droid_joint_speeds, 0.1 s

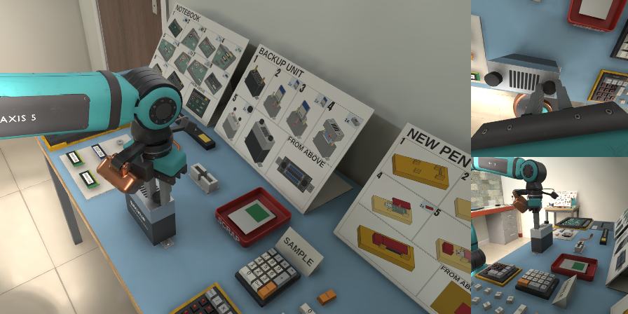R joints 22 -5 108 0 77 156, 564 -201 130, 0 0 -100, 4 -100 0, 23. Camera 186 -557 651, 70 35 -63, 50 -86 8

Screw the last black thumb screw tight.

[0.02, -0.01, 0.01, 0.06, -0.03, -2.04, 0.69]
